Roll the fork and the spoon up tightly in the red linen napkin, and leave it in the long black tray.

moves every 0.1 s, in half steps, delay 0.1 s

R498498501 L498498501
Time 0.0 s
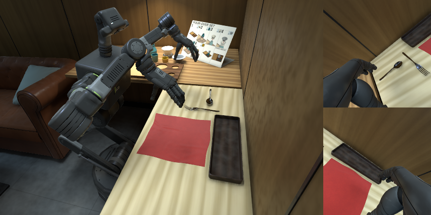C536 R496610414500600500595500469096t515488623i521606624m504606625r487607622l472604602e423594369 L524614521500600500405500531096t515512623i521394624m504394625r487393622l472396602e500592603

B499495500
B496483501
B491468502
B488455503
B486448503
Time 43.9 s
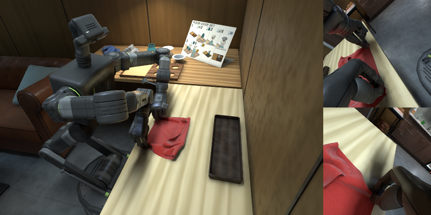C536 R467670415500600500471500404000t515538625i525548625m506549625r490540561l479539555e453587376 L481670463500600500529500596000t515462624i524450625m506450626r490460563l479460557e491625563

R491476499l500500498e491482499 L493476503l500500498
Rr500501497l500501498e494484500 L494484502r500500497l500500498
Rl500501498 Ll500500498
Lr500499497l500499498
R497496499r500501499l500501499 Ll500499498
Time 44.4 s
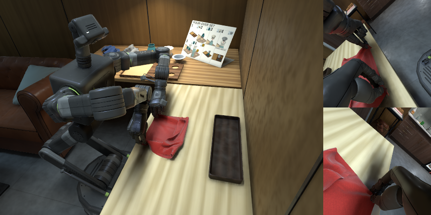C536 R466666416500600500471500404000t515538625i525548625m506549625r490540557l478540552e452584376 L480666463500600499529501596000t515462624i523449626m507450626r490460560l479460554e491623563

Rr500502499 Lr500499498l500499498
Rl500501499 Lr500499498l500499498
hold
R499496498r499501499 L502496499r499499499
R509484494501500502500 L510484498501500502500r499499499
R522470491501500504500 L523470493501500504500
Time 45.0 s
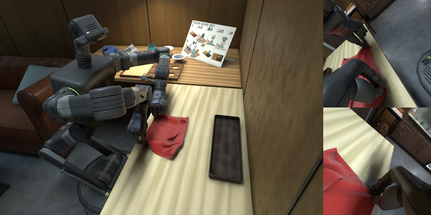C536 R466666416500600500471500404000t515538625i525548625m506549625r490542556l478542551e452584376 L480666463500600499529501596000t515462624i523449626m507450626r490458556l478458551e491623563

R543460483502500506500e486470503 L544460487502500506500
R564456477501500508500e489466511 L567456478502500506500r500499500
R586464472501500508500e500480515 L587464474503500507500
R598476470501500508500e512506514 L598474470503500507500
R603484466503500507500e520518518 L601482468503500507500
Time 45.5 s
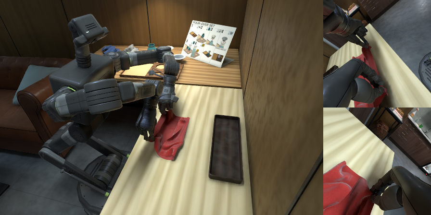C536 R478658412495600501471500404000t515538625i525548625m506549625r490543556l478542551e450578377 L493658460495600501529501596000t515462624i523449626m507450626r490457556l478458551e494620557

R604486465502500506500e524522523 L603486467503500507500
R604492465502500506500e530526531 L602492470502500506500
R601500468500500506500 L602500470502500506500
R597514468500500506500 L596512470502500506500e515498419
R591524470502500506500 L592524472502500506500e512498411
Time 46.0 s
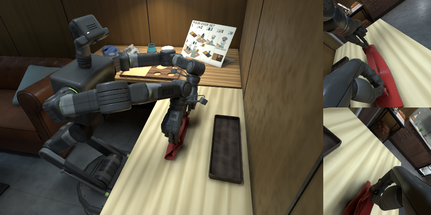C536 R503656404488599504470500404000t515538625i525548625m506549625r490543556l478542551e456584384 L518656452488599503529501596000t515462624i523449626m507450626r490457556l478458551e500620541

R581532472501498504500 L583532476502500506500
R570534476501498504500 L571536478503498503500
R555534482 L553534483503498501500
R540532486 L539532489
R527528491e516550530 L526526494
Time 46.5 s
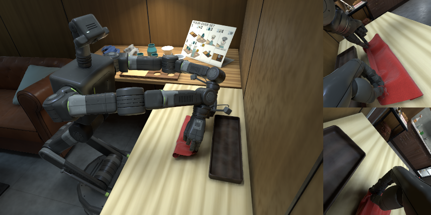C536 R523663398483598506471500404000t515538625i525548625m506549625r490543556l478542551e465598396 L537663446483598505529501596000t515462624i523449626m507450626r490457556l478458551e502621520

R517520493e510542520 L516520496
R507510495 L508510499
R501502497
hold
hold
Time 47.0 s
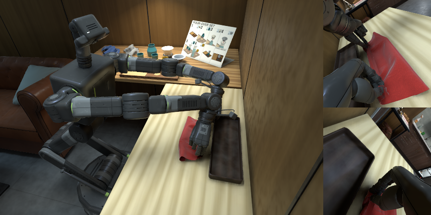C536 R527668397483598505471500404000t515538625i525548625m506549625r490543556l478542551e467605400 L542668445483598505529500596000t515462624i523449626m507450626r490457556l478458551e501622514

hold
R497496499t501515495i497496499m500496498r500500501l500500501 L498496501t501487495i499505498m499507496
Rt500495500i501513503m501515502r501498503l500500503 L500494500t500506500i502487502m500488501r500500503l501502502
R499494498t500472501i501533503m501533502r500498506l501498507e501514504 Lt500529501i501467501m500466501r500502505l500501505
R499494498t500465500i502539501m500536500r500498509l501498505e503518503 L499494498t500537500i501466500m500462499r500503509l501502505
R499494498t500468499i500533499e504516505 L499494498t500532500i499476499l500501504
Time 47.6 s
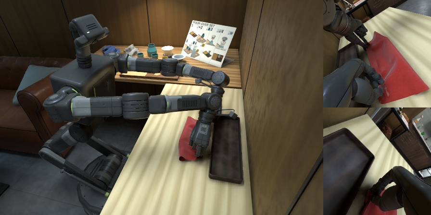C536 R528667397483598505471500404012t515533625i525557627m507562627r490541559l478541554e467605400 L542667445483599505529500596014t515467625i525438627m507438627r490457558l478460553e501622513

R499492498t500484498i498517497m499515498l500500502e502510506 L499492498t500516499i499485498m500486498l500500502
R500482500499494498500t500494499i498509497r500500502e501500497 L500480500500494500500r500500502l500500502
R502470499501486497500e496482489 L502470499500486500500t500501500
R497458499502474495500l501500501 L501458502501474497500l501501502
R493452499502466495500 L495454504503466497500l501500501
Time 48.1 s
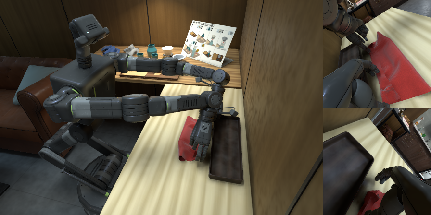C536 R529664396484599505475500403074t515502624i524591626m506591625r490540566l478540558e467605399 L543664444483598504525500597075t515499625i524408625m507408626r490460566l478461558e501620514

R483462500502460495500 L486462508500460496500l501500501
R479476502504458494500l500499501 L480476510501458497500e499488574
R473488502504458494500 L475488512501458497500l500500501e497488572
R470492501504458494500 L473490513501458497500e494486567
R467492503504458494500 L471492514501458497500e492486561
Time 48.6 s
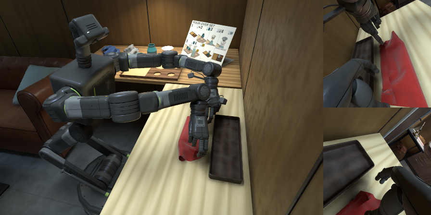C536 R526657396487599502508503400075t515502624i524592625m506592625r490540566l479539559e460594385 L541657446485599501493498600075t515498625i524408625m507408626r490460566l479461559e502617531

R467494503504458494500 L472494516501458497500
R467494503504458494500 L471494514501458497500
R468496502504460494500 L473496513501458497500
R470498501504458494500e461504446 L473498513501456497500
R470500501502458495500 L474500515501456497500
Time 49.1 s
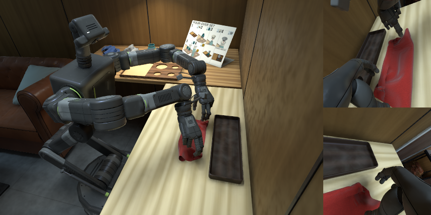C536 R518656397492600501542505410075t515502624i524592625m506592625r490540566l478539559e450589371 L534656449488599497458498591075t515498625i524408625m507408626r490460566l479461560e499612545

R470504501502458495500 L473502513501458497500
R470506501504460494500 L475504512501458497500
R470506501504460494500 L475506514503458497500
R470506501504458494500 L475508514503458497500
R472508500504458494500 L475508512501458497500
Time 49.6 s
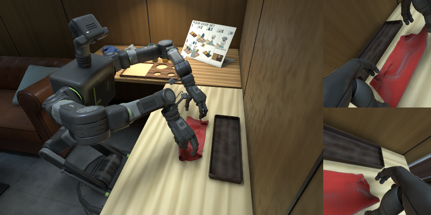C536 R511658397496600502572504430075t515502624i524592625m506592625r490540566l478539559e440591359 L528658453493600495428499570075t515498625i524408625m507408626r490460566l479461560e497609550

R472510500504458494500 L475510512501458497500
R472512500504460494500 L475510512501458497500e504490483
R472510500504460494500 L475510512504458499500e506490483
R477508501502466495500 L480508510502466499500
R483506500500476496500 L486506508502474499500
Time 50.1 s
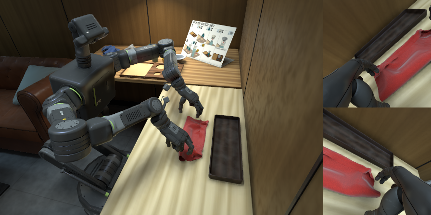C536 R504661397501600504593501463075t515502624i524592625m506592625r490540566l478539559e427595347 L522660456498600494407500537075t515498625i524408625m507408626r490460566l479461560e498607548

R490504502501486497500 L491504506
hold
hold
L498498501500500500500
hold
hold
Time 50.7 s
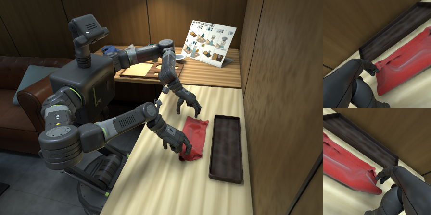C536 R503662398502600505596500471075t515502624i524592625m506592625r490540566l478539559e424596346 L521661457498600495404500529075t515498625i524408625m507408626r490460566l479461560e498608546

hold
hold
R499496503
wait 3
R521518494t500504500i500496500m500497500 L514516497t500498500i500503500m500503500
R542536487t500506500i500494500m500495500 L526534494t500496500i500505500m500505500
R537546490i500494500e529518512 L521546494i500505500
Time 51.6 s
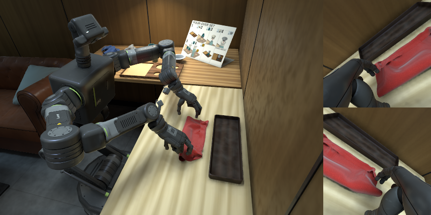C536 R507665396502600505596500471070t515505624i524589625m506589625r490540566l478539559e427598347 L523665456498600495404500529071t515497625i524410625m507411626r490460566l479461560e499610545

R516538496t500505500i500494500m500495500 L509540496t500496500i500505500m500505500
R498524501t500505500i500494500m500495500 L498526501t500496500i500505500m500505500
R494512502t500505500i500494500m500495500 L496512501i500505500m500505500
R496504501t500505500i500495500m500495500 Lt500497500i500505500m500505500
Rt500504500i500495500m500495500 Lt500496500i500505500m500505500
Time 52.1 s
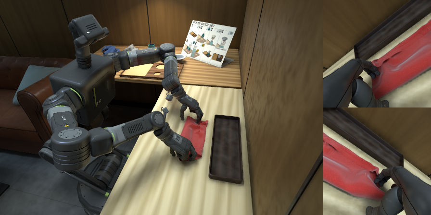C536 R509671396502600505596499471056t515511624i524581625m506583625r490540566l478539559e429600347 L525671456499600495404500529060t515492625i524417625m507417625r490460566l479461560e499613545

Rt500504500i500495500m500495500 Li500505500m500505500
Rt500504500i500495500m500495500 Lt500496500i500505500m500505500
Rt500504500i500495500m500495500 Lt500496500i500505500m500505500
Rt500504500i500496500m500495500 Lt500496500i500505500m500505500
Rt500504500i500496500m500496500 Lt500496500i500505500m500505500
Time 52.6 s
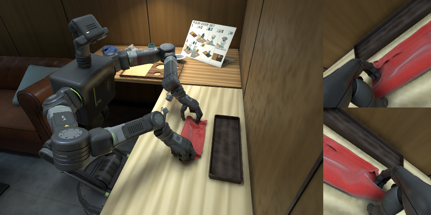C536 R509671396502600505596499471043t515517624i524573625m506576625r490540566l478539559e429600347 L525671456499600495404500529048t515487625i524425625m507424625r490460566l479461560e499613545

Rt500504500i500496500m500496500 Lt500495500i500505500m500505500
Rt500504500i500496500m500496500 Lt500495500i500505500m500505500
Rt500504500i500496500m500496500 Lt500495500i500505500m500504500
Rt500504500i500496500m500496501 Lt500495500i500505500m500504501
Rt500504500i500496500m500496501 Lt499495500i500505500m500504501
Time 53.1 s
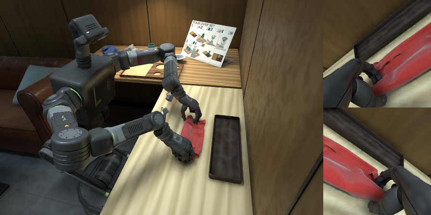C536 R509671396502600505596499471031t515523624i524567625m506569625r490540566l478539559e429600347 L525671456499600495404500529033t516480625i524433625m507431625r490460566l479461560e499613545

Rt500505500i500496500m500496501 Lt499495500i500505500m500504501
Rt500504500i500496500m500496500 Lt500494500i500505500m500505500
Rt500505500i500495500m500495500 Lt500494500i500505500m500505500
Rt500505500i500495500m500495500 Lt500494500i500506500m500505500
Rt500505500i500495500 Lt500494500i500506500m500504501
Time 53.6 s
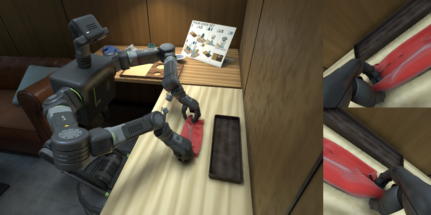C536 R509671396502600505596499471019t515528624i524561625m506563625r490540566l478539559e429600347 L525671456499600495404500529019t515473625i524440626m507438625r490460566l479461560e499613545

Rt500505500i500495500m500496500 Lt500493500i500506500m500505501
Rt500505500i500495500m500496501 Lt500493499i500506499m500505500
Rt500505500i500495500m500496501 Lt500493500i500506500m500505500
Rt499505500i500494500m500496501 Lt500494500i500506500m500505500
Rt499505500i500494500m500495500 Lt500494500i499506499m500505500
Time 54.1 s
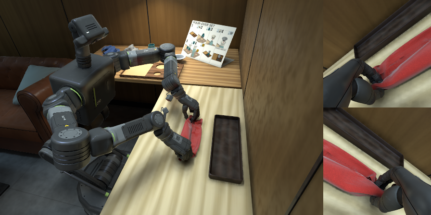C536 R509671396502600505596499471005t516535625i524554626m506556625r490540566l478539559e429600347 L525671456499600495404500529004t515465625i525447626m507445625r490460566l479461560e499613545

Rt500505500i500494499m500495500 Lt500492499i499506498m500505500
Rt500506499i499494498m500495500 Lt500495499m500506500
Rt500508499m500495500 Lt500493498i499503499m499502499
Rt500503499i499497499m500495500 Lt500486496i498505498m499504497r500500499l500500499
Rt501509498i499496499m500498499r500500499 Lt501479493i497508497m499507496r500500497l501500497
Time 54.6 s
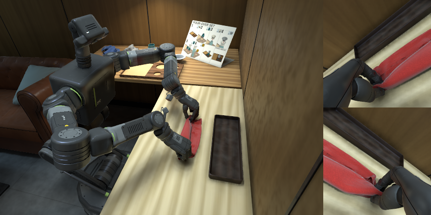C536 R509671396502600505596499471000t514537626i524549625m506550626r490540566l478539559e429600347 L525671455499600495404500529001t516465626i525450626m507449626r490460566l479461560e499613545

R498502501t502517495i498493498m500495497r500500497l501501498 Lt501475491i496511496m499509495
Rt502523492i496491496m499493495 Lr500500497
Rt502523491i496490496r500500497l501501497 Lr500500497l501500497
Rr500500497l501500497
Rr500500497 Lr500500497
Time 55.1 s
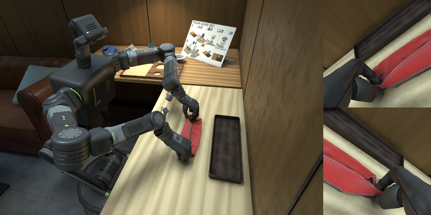C536 R509671396502600505596500471000t514537625i524548625m505550625r490540563l479540556e429600348 L525671455498600495404500529000t515464626i524450625m506448625r490460561l479461555e499613545

Rm500492496r500500497l500500498 Lr500500497l500500498
Rr500500497l500500498 Ll500500498
R500494500l500500498 L499496503r500499497
R498488501r500501497l500501498 L499488503l500499498
R498476501l500501498 L499476503
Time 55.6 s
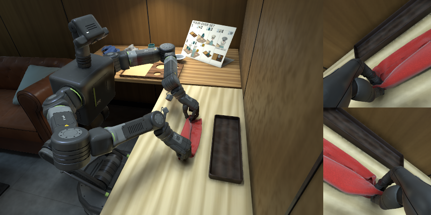C536 R509670396502600505596500471000t514537625i525547625m506550625r490540559l479540553e429600348 L525670456498600495404500529000t515464626i524451625m506448625r490460558l479461552e499613545

R498466501 L498466501r500499499e499478498
R498458501r500501499l500501499 L500458500l500499499e499474498
R500454500l500501499 L500452500r499499499e499472496
R501446497r500501499 L502444499r499499499l500499500
R503438497r499501499 L504434499r499498499l500499500
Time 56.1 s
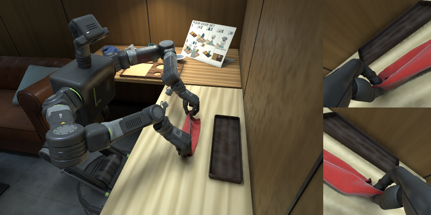C536 R509662396502600505596500471000t514537625i525547625m506550625r490541557l478541551e428597347 L525662455498600495404500529000t515464626i524451625m506449625r490459556l478459551e499609545

R504434499 L507432497
R506432498r499502499 L509430496
R513430495 L519430493
R520430490 L530432488
R523442489 L533446487e501476480
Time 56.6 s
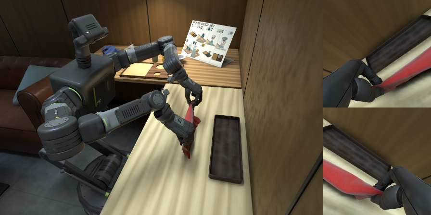C536 R512644394502600505596499471000t514537625i525547625m506550625r489543556l478542551e426589349 L529644454498600495404500529000t515464626i524451625m506448625r489457556l478458551e499600543

R522460489 L530464488e501480480
R513478495 L517480493
hold
R500496500
hold
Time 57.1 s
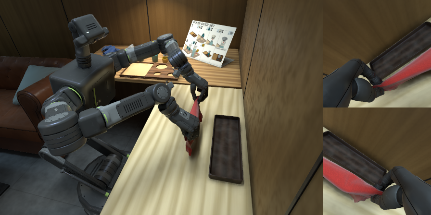C536 R515639393502600505596500471000t514537625i525547625m506550625r489543556l478542551e427588350 L533639452498600495404500529000t515464626i524451625m506448625r489457556l478458551e499597540

L499498503
hold
hold
L501500504
hold
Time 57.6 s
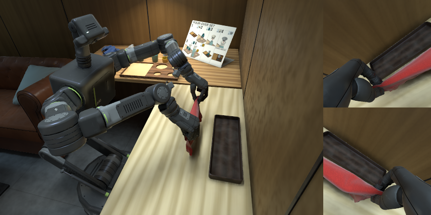C536 R515639393502600505596500471000t514537625i525547625m506550625r489543556l478542551e427588350 L533639452498600495404500529000t515464626i524451625m506448625r489457556l478458551e499597540

hold
hold
hold
hold
hold
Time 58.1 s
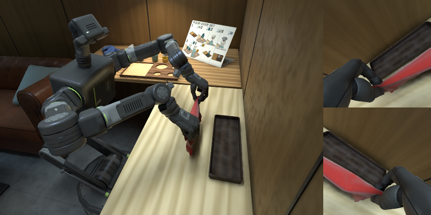C536 R515639393502600505596500471000t514537625i525547625m506550625r489543556l478542551e427588350 L534639452498600495404500529000t515464626i524451625m506448625r489457556l478458551e499598541

hold
hold
hold
hold
R513496495 L514498497500498500500
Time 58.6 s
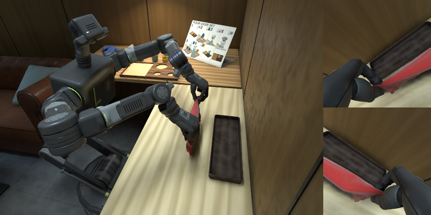C536 R515639393502600505596500471000t514537625i525547625m506550625r489543556l478542551e427588350 L534639452498600495404500529000t515464626i524451625m506448625r489457556l478458551e499598541

R534498489500498500500 L532498489500496500500
R559500481e535500523 L557500481
R575504477500498500500 L575502477
R583504476 L583508476
R579510477 L578512480499500498500e507510452
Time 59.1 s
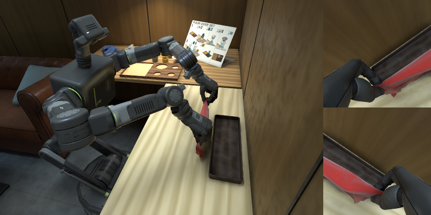C536 R528640389501600505596500472000t514537625i525547625m506550625r489543556l478542551e433588353 L546640448498600495404499528000t515464626i524451625m506448625r489457556l478458551e500599535

R568518482 L564520483499500496500
R556526484499500496500 L553528487
R547534488498500494500 L545536489498498494500
R542538487497500493500 L541536490497500493500
R537536490496500491500 L535536490498500490500
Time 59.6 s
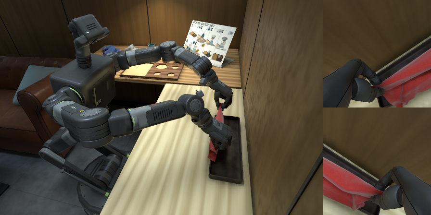C536 R544646384503600505596498472000t514537625i525547625m506550625r489543556l478542551e443593360 L561647444500600494404502527000t515464626i524451625m506448625r489457556l478458551e501603525

R531534492497500488500 L531532492497500488500
R529532493497500488500 L529532493497500486500
R529534491497500488500 L530532494495500487500
R527534491495500487500 L527534493495500487500
R523536493496500484500 L524534495497500486500
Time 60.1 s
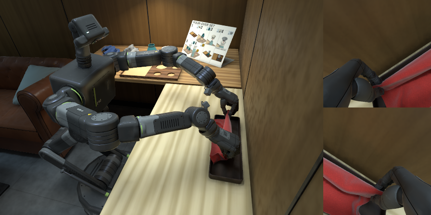C536 R553656382512599502596489473000t514537625i525547625m506550625r489543556l478542551e448600363 L570656441509599492404511527000t515464626i524451625m506448625r489457556l478458551e502609522

R510534498496500484500 L510534498496500484500e502518499
R496532501495500483500 L497532503495500483500
R481526506494500481500 L481528507494500479500
R473522507494500479500 L471522509494500479500
R471516507494500481500 L473514509494500481500
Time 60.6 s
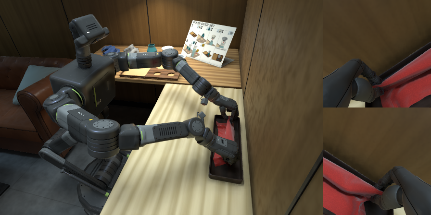C536 R554664381526597498593474473000t514538625i525547625m506550625r489543556l478542551e447605361 L571664441524596488407526527000t515464626i524450625m506448625r489457556l478458551e502614524

R477510507496500484500 L479510506497500486500
L486504503497500493500
hold
hold
hold
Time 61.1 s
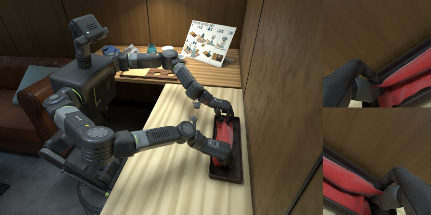C536 R551666382534594496590466474000t514538625i525547625m506550625r489543556l478542551e443608357 L568666442532594485410534526000t515464626i524450625m506448625r489457556l478458551e502617529

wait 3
L498496501
hold
hold
R493492503 L493492503
R487488505 L487488505
R481480506 L481480507
R475480508 L477478507
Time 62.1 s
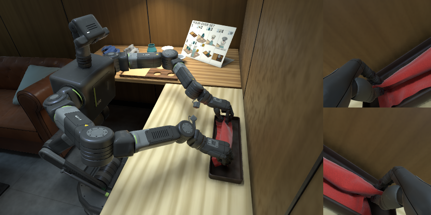C536 R550665382534594496590466474000t514538625i525547625m506550625r489543556l478542551e442608356 L567665442531594485410534526000t515464626i524450625m506448625r489457556l478458551e502617530

R473486507499500498500 L475484508
R477496507 L477496507e499494509
R493506503501500502500 L491508504501500502500
R508514499500500506500e513496512 L506514500501500504500
R514514497500500506500e517498515 L514516497502500506500
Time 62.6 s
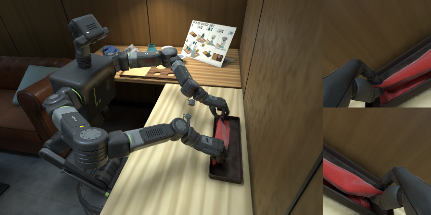C536 R545663384535594496590466474000t514538625i525547625m506550625r489543556l478542551e439607354 L562663443531594485410534526000t515464626i524450625m506448625r489457556l478458551e501615533

R512510497501500504500e513498512 L512512497
R504502499501500502500e507498508 L506502500501500502500
Re503502503
R498496501
hold
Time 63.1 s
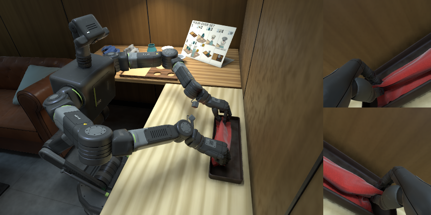C536 R547666383531595496591469474000t514538625i525547625m506550625r489543556l478542551e442607356 L564666443529595486409531526000t515464626i524450625m506448625r489457556l478458551e502616530

L498498501
hold
hold
hold
R500496500t503522492i496492497 L501498502t502476491i497509496
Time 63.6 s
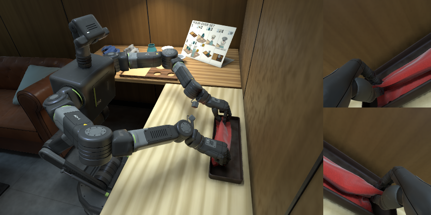C536 R547666383531595496591469474000t514538625i525547625m506550625r489543556l478542551e442607356 L564666442529595486409531526000t515464626i524450625m506448625r489457556l478458551e502616530

Rt502512495i498500499m500500498r500499502l500499501 L503496501t501486495i499501499m500501498r500501502l500501501
R502496499t501494499i501515502m501515500r501497506l501499503 L503496503t500504498i501486501m500486500r500501504l501501503
R503496497t501481500i501522501m501521501r501498509l501497506 L503494503t500517499i502474501m500482500r501503507l501503506
R505494496t501477500i501526500m500519501r500498507l501498507 L505494502t500521499i500476500m499477500r500502508l501502507
R505494496t500483500i499516499m500515500 L506494500t500517500i499485499m500485500
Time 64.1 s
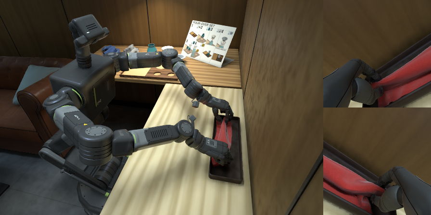C536 R548666382531595496591469474021t515528625i525563626m507566626r490541563l479539555e442606356 L565666443529595486409531526022t515472625i525434627m507435625r490459561l479460555e502616530

R506494498t500493499i499509499r500500502 L506494500t500507500i499494499m500492500
R507494495t500499500l500500501 L507494501l500500501
R501490493r500500501l500500501 L507490506r500500501
R497486488 L504488511
R491480482 L502480521
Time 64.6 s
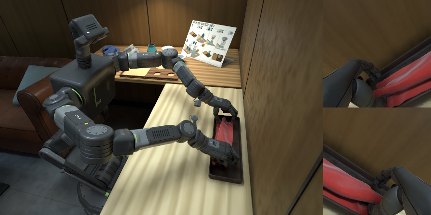C536 R550665381531595496591469474044t515517625i524576625m506577625r490540566l478539559e442606356 L568665443529595486409531526045t515483625i524424626m506423625r490460566l478461559e502616530

R486472480 L498472527
R477460479 L494460533
R469448482 L484450535e494470535
R454438488 L468436539
R439430498 L450430537
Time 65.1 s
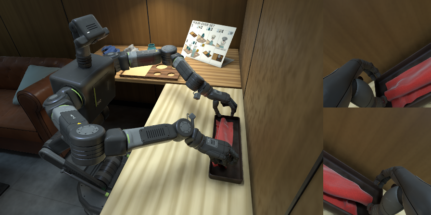C536 R545656376531595496591469474044t515517625i524576625m506577625r490540566l478539560e435600351 L566656450529595486409532526045t515483625i524424626m506423625r490460566l478461559e500610539

R425430511 L432430534
R418434520e442464474 L422434531e485464543
R411444525 L413444530e483466543
R412452527 L410454529e483472539
R423464524 L423466524
